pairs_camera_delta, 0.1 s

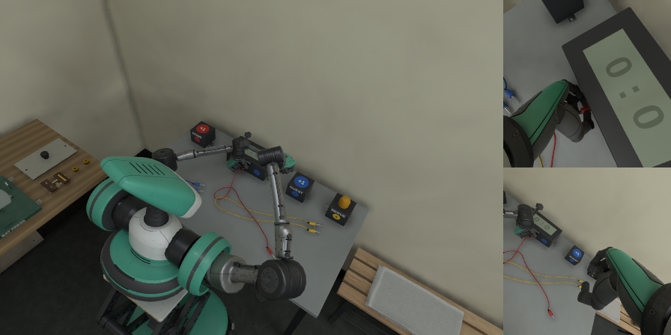R 85 25 1079, -7 65 75, 53 -62 58, 12, tips 17 28 106, 18 66 108, 6 44 74, -10 40 66, -21 39 60. L -42 10 1576, 47 63 61, 76 7 -65, 1, tips 17 -36 105, 19 -58 108, 6 -46 62, -10 -43 55, -22 -42 51. Base. Camera 1230, 7 -65 -75

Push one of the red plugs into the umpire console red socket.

R: position x=+0 y=+0 z=-1 grip=+1 thumb thumb_x=+1 thumb_y=+0 thumb_z=+1 index index_x=+0 index_y=-1 index_z=+0 middle middle_x=+0 middle_y=+0 middle_z=+1 ring ring_x=+0 ring_y=+0 ring_z=+0 little little_x=+0 little_y=+0 little_z=+0 | L: position x=+0 y=+0 z=-1 grip=-1 thumb thumb_x=-1 thumb_y=+1 thumb_z=+0 index index_x=+0 index_y=+0 index_z=+0 middle middle_x=+0 middle_y=+0 middle_z=+0 ring ring_x=+0 ring_y=+0 ring_z=+0 little little_x=+0 little_y=+0 little_z=+0 | base forward=+0 left=+0 turn_left=+0.0
